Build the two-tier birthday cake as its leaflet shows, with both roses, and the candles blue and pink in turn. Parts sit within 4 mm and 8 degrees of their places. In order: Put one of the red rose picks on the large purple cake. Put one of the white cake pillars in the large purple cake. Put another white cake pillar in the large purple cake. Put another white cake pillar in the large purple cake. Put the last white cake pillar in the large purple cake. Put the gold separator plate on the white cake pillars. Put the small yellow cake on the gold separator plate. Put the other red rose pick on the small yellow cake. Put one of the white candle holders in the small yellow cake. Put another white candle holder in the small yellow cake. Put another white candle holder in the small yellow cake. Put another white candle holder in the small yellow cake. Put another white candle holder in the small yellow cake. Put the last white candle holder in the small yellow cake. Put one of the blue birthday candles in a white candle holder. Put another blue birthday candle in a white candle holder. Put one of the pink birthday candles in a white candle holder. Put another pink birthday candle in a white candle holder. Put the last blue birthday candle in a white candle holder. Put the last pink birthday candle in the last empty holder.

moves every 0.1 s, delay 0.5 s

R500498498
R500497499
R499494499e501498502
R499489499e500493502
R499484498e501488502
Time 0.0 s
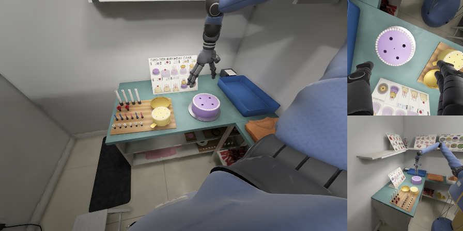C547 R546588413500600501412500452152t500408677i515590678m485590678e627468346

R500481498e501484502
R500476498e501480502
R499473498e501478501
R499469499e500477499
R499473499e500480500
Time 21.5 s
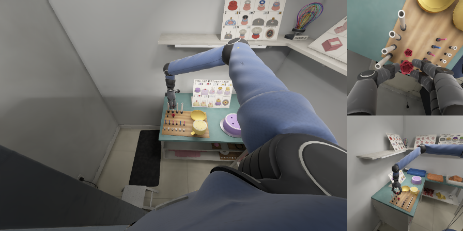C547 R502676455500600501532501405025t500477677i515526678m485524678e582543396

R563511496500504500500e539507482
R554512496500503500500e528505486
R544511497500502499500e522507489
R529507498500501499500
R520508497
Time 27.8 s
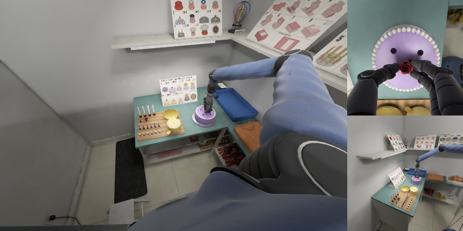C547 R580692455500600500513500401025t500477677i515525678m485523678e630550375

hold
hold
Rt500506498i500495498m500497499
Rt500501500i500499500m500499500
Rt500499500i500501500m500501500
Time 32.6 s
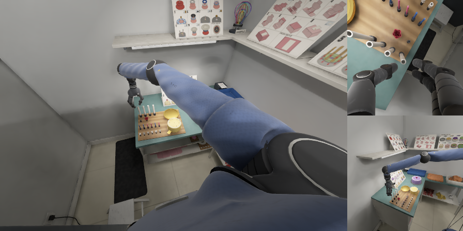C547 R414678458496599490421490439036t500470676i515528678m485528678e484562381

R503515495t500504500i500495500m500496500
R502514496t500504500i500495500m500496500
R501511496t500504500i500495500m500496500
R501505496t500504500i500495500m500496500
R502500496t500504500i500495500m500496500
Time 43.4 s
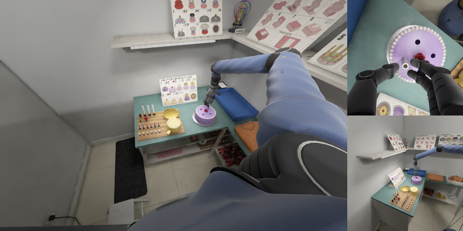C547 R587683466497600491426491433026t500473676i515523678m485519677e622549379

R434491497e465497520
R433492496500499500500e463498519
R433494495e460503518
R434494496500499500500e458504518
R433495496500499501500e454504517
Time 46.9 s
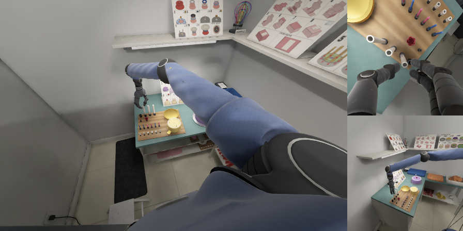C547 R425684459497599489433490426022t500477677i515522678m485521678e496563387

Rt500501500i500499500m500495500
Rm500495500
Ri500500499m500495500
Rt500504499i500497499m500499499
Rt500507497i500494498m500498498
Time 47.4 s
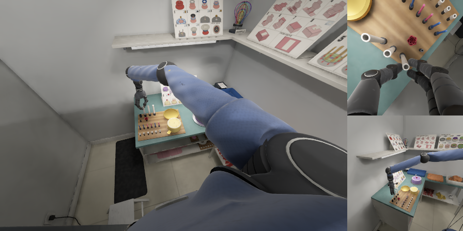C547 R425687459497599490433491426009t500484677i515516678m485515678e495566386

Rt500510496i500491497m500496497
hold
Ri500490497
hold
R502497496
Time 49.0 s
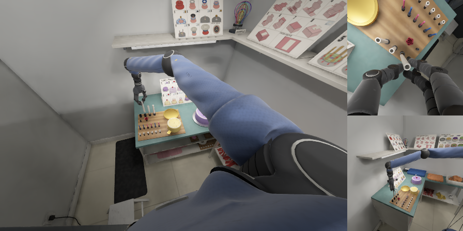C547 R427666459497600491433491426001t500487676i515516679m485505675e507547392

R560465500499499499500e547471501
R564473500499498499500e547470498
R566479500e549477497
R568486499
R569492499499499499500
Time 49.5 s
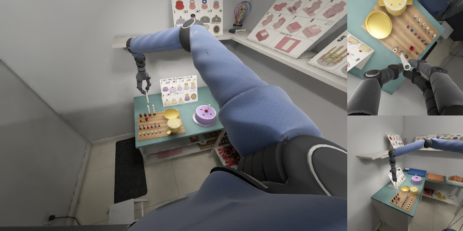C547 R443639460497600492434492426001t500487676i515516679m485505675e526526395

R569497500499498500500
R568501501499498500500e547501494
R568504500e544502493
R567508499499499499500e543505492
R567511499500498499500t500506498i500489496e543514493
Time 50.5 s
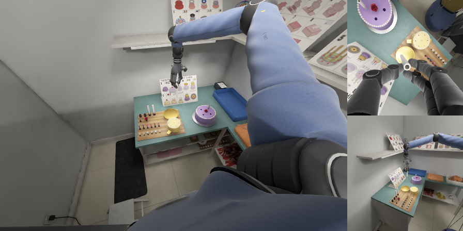C547 R511628461497600490437491423001t500487676i515516679m485505675e584511390

R557532499e522517493
R550534499e520526495
R539536499e516531497
R526535499e508528500
R513528498
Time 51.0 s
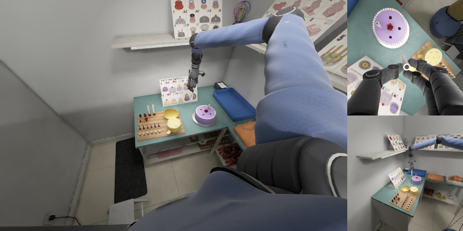C547 R545639462498599490439491421001t500487676i515516679m485505675e607519384

R503518498
R499508498e497511503
Re497510503
R500498498
hold
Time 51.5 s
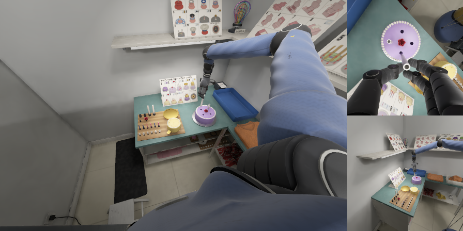C547 R568658463498599490439491421001t500487676i515516679m485505675e617531381

hold
R499500500499500501500
R498502501498500501500
R498503501
R499503500
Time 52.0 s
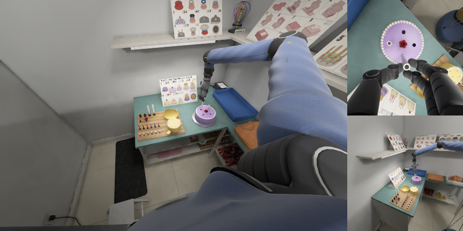C547 R569664463499600490439491421001t500487676i515516679m485505675e618535381

R500503499
R500503498
R499503498
R499503498
R499503498
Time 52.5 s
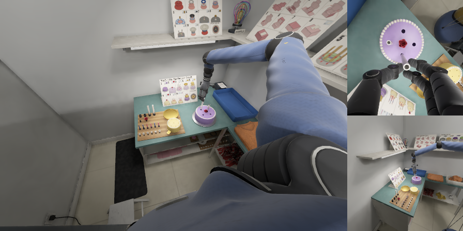C547 R569665464498599488439489421001t500487676i515516679m485505675e616536382

R500503498
R500503498
R500502498
R499501498
hold
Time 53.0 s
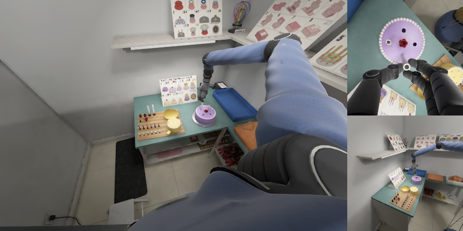C547 R569668464498599488439489421001t500487676i515516679m485505675e615537383

hold
hold
R500503498499500500500
R500508498t500505499i500491497m500501501
R500513498t500504499e495519504
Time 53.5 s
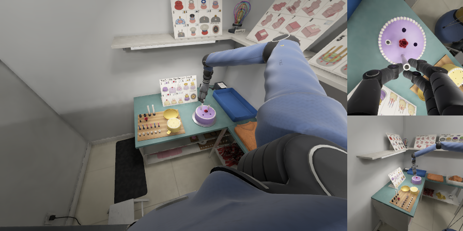C547 R569670464498599488439489421001t500487676i515516679m485505675e615538383

R500515499t500503499i500492497m500502501
R500517498
R499516498i500493497
R499517497
R500515498m500501500
R500513498
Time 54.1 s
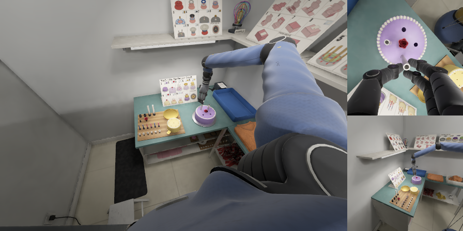C547 R569674464498599487439489421002t500486677i515516679m485506676e614543384

R500510499i500494498
R500506498
hold
hold
R499497498
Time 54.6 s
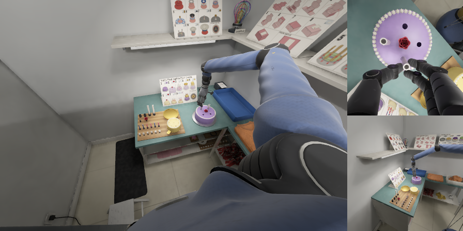C547 R569684463498599487439489421003t500486677i515516678m485507676e612548385

hold
hold
Rt500502499i500497499
R500497499t500499500i500499500
Rt500498500i500502500m500502500
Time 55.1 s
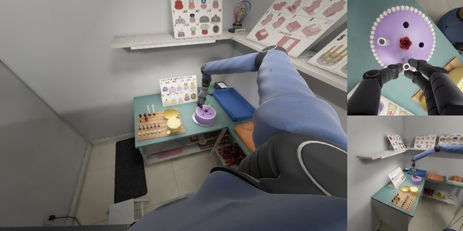C547 R569686463498599488439489421004t500486677i515516679m485508676e612549385

R499497498t500497500i500503500m500503500
R499497498t500497500i500504500m500505500
R499494498t500492500i500507500m500510501
R500487498t500490499i500508499m500514501
R499479498i500505499m500512501
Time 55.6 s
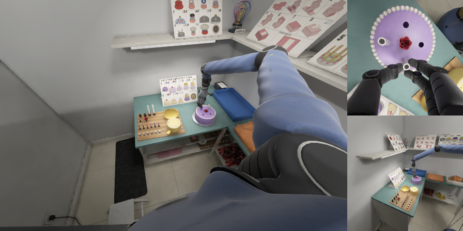C547 R569686464498599488439489421006t500484677i515517679m485508676e612548385

R494473499m500508501
R485470499e490488504
R468476498
R452482498
R440489498499499500500
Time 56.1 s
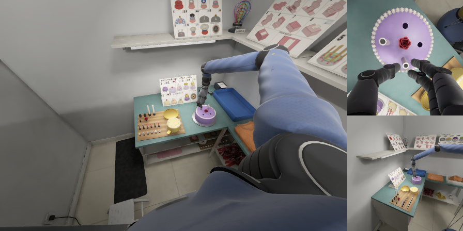C547 R569683463498599488439489421024t500476677i515524678m485520677e612547385

R435491498
R434493498500499500500e457501517
R433493497501499500500e453499516
R434494497501498500500
R433495497
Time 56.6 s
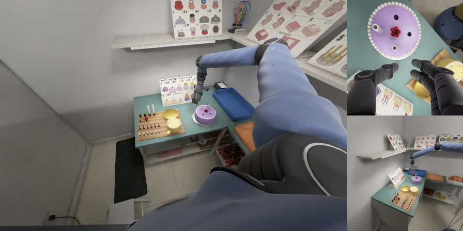C547 R550671463497599488440489421030t500473676i515525678m485525678e605542388

R432497498500498500500
R433497498501498500500
R434499497501498500500e444505509
R434499497501498500500
R432499498501498500500
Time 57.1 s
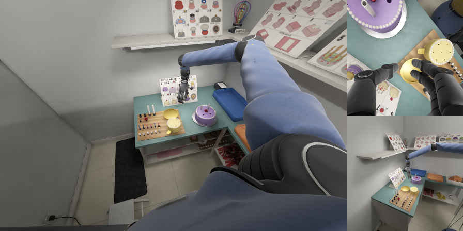C547 R516669463498599488442489420030t500473676i515525678m485525678e583541395

R433501498
R433502498501498501500
R434503497
R436504497501499500500
R440506497
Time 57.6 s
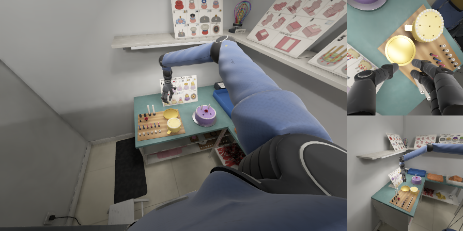C547 R485669462499599488444490418030t500473676i515525678m485525678e561543399

R448509497e433518484
R459511497
R477512498
R491513498
R500508499
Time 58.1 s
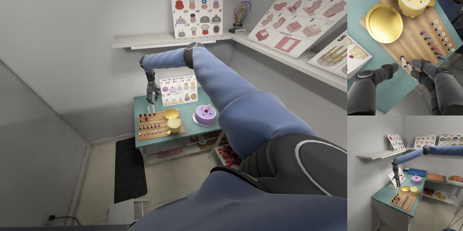C547 R448672462499599488446490416030t500473676i515525678m485525678e522550396

hold
hold
R499498497
R499500497t500503500i500496500m500496500
R499509497t500504500i500495500m500495500
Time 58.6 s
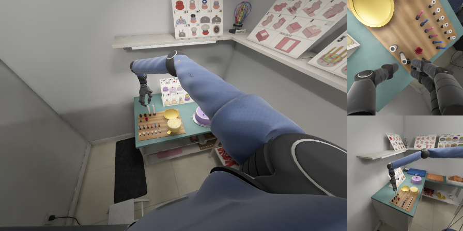C547 R437678462499599489446490416030t500473676i515525678m485525678e507556392

R500519496501499500500
R500521496t500504500i500495500m500495500
R500515497t500504500i500495500m500495500
R500507497t500504500i500495500m500495500
Rt500504500i500495500m500495500
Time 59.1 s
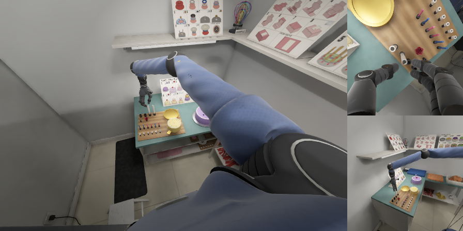C547 R437679462499599489446490416027t500474676i515524678m485523678e507557392

Rt500504500i500495500m500495500
Rt500504500i500495500m500495500
Rt500504500i500495500m500495500
Rt500499500i500500499m500495500
Rt500501500i500498499m500499500
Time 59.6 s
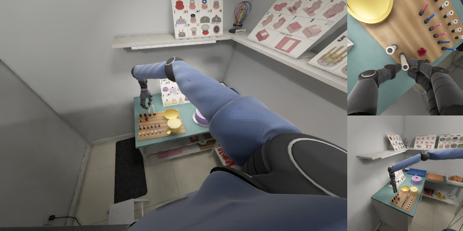C547 R437688461499599490447491416013t500481676i515516678m485516678e505563390

Rt500504499i500495498m500499499
Rt500508497i500493498m500497498
R501498497t500509496i500491497m500495497
Rm500496498
Rt500507497
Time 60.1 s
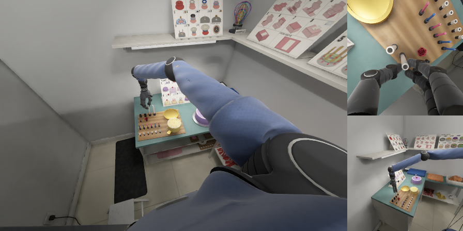C547 R436687461499599490447491416007t500482677i515514678m485509678e505562391

Ri500490497
R500497498
R500489498
R501479498
R502466497
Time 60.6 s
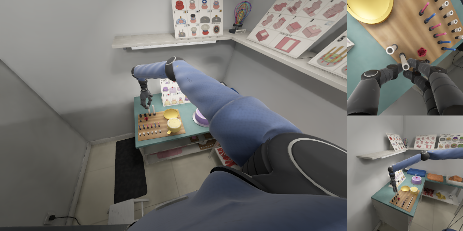C547 R437687461499599490447491416002t500485676i515514678m485505675e505562391

R503457497
R505445498
R510438497
R520435496e521456504
R529438494e527450503
R540442494499499499500
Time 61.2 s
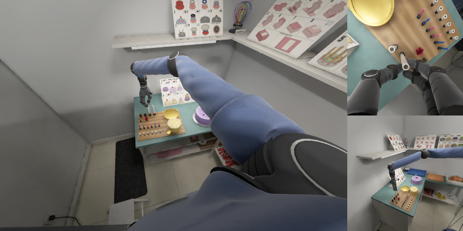C547 R437678461499600490447491416002t500485676i515514679m485505675e509557392

R549451492
R557462492499499500500e553470501
R563472491499499500500e554469498
R567481490499498499500e555477496
R568488489e558489495
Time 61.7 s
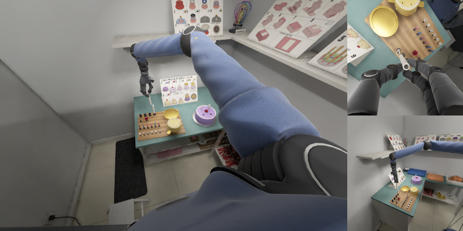C547 R446647460499600491447492416002t500485676i515514679m485505675e524533396

R569495489499499500500e559496494
R568500490498498500500
R568505490
R566508490499498499500
R566512489e550508488
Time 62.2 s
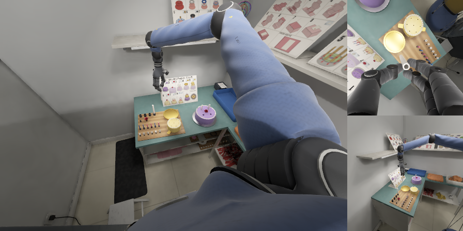C547 R477632456499600491449492414002t500485676i515514679m485505675e554515395

R565514489500499499500t500506498i500489495e550514487
R565517490500499500500
R565520490500499500500
R564522490500499500500
R561523490500499499500
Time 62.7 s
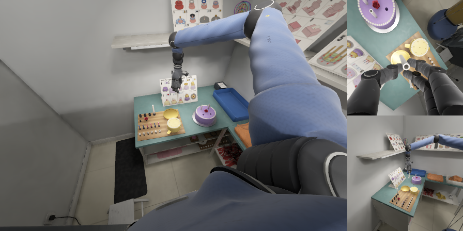C547 R512634452499599490452491413002t500485676i515514679m485505675e587515390

R560526491500499499500e533516484
R555527491e529515485
R547526492
R536524493e518520491
R520521496e509523497
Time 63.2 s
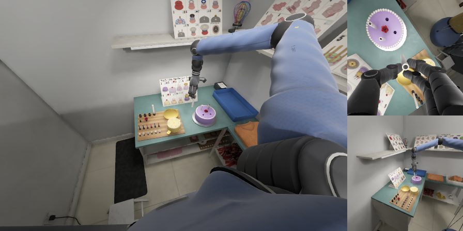C547 R546645448499599490453491412002t500484676i515513678m485505675e614522382

R508517497
R500509498
R499502498
hold
hold
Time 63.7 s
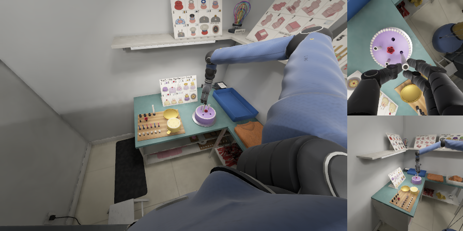C547 R570661445500599490454491412002t500484676i515513678m485505675e631533373

hold
R499500499
R498502498499499500500
R498503498
R498503498
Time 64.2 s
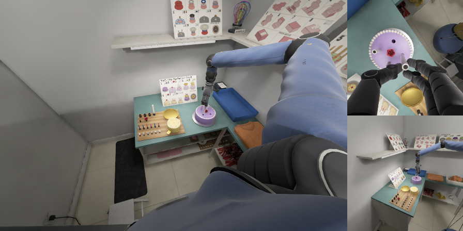C547 R571664445500599490454491412002t500484676i515513678m485505675e631535373

R499503498
R500503498
R500503498
R500503499
R500503499
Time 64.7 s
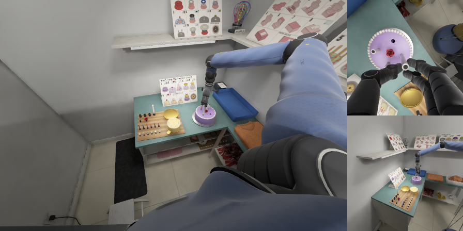C547 R570665444500599489455490411002t500484676i515513678m485505675e630535374

R499503498
R499503498
R499502498
R500501499
hold
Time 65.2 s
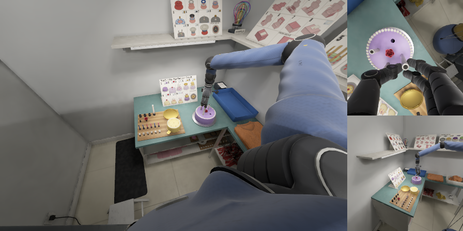C547 R571668445500599489455490411002t500484676i515513678m485505675e629536374

hold
hold
R499503498t500505498i500492497m500500501
R499508498m500501501e497510503
R500513498500501500500t500504499i500493497m500502501e499516502
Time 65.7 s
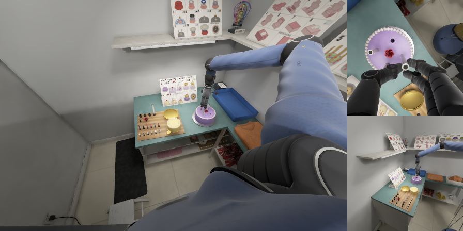C547 R570670445500599489455490411002t500484676i515513678m485505675e629537375

R501515498t500503499
R500517498
R499517498501500501500i500494498m500501500
R499517498
R500516498t500503499
R500514498
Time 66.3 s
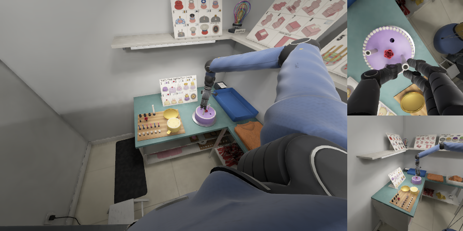C547 R571674445500599489454490412003t500484676i515513678m485506676e629539375

R500511498
R499505498
hold
hold
hold
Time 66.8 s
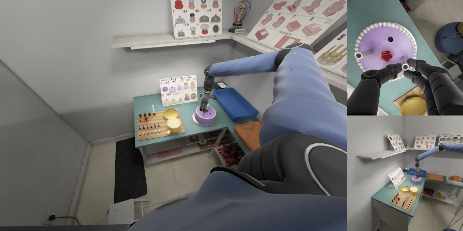C547 R570683445499599489454490412004t500484676i515513678m485507676e628544376

R500497499t500502499i500497499
Rt500501500i500499500
Rt500498500i500502500m500502500
Rt500497500i500503500m500503500
R499496498t500496499i500504499m500505500
R499494498t500492500i500508500m500512501
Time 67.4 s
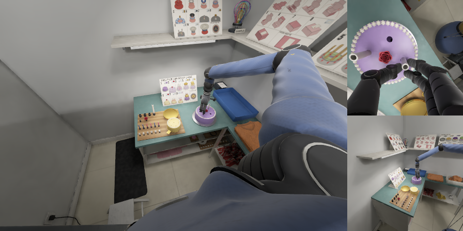C547 R570686444499599490454490412004t500484676i515513678m485507676e627545376

R500486498t500492500i500510500m500515501
R499479499i500508500
R493472500
R483470502m500503501
R466475504m500502501
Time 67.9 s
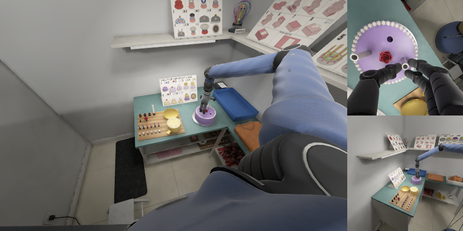C547 R571685444499599490454490412010t500481676i515516679m485510676e627545376

R449483507
R437488509
R433491510
R432493509
R433494508500500499500e443500525
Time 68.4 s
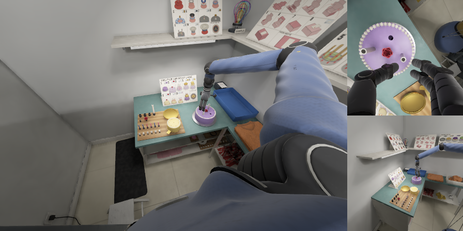C547 R567675445499599490454491412030t500473676i515526678m485524678e628542375

R432494509e441499523
R431496509e438502521
R432498509
R431498510
R433500509
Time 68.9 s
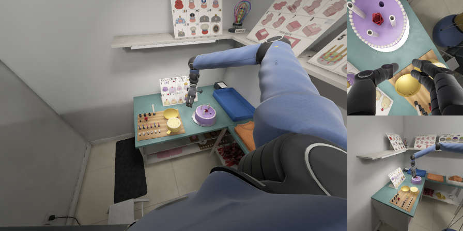C547 R537669450499599489454490412031t500473676i515526678m485525678e608540387

R432500509
R432501509e429510506
R432502509e426511502
R433504509e423513499
R437507508e424519494
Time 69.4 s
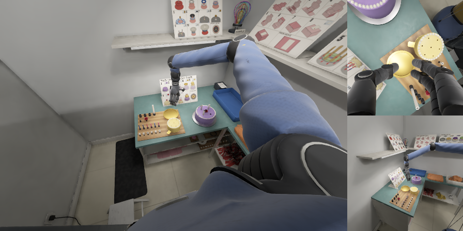C547 R502669455500599489454490412031t500473676i515526678m485525678e576542397

R445508508
R458512505
R476513503
R491513500
R500509498
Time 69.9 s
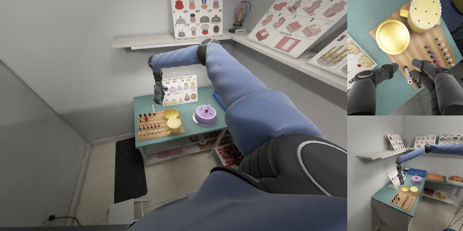C547 R467671461500599488454490412031t500473676i515526678m485525678e541546399

hold
hold
hold
hold
hold
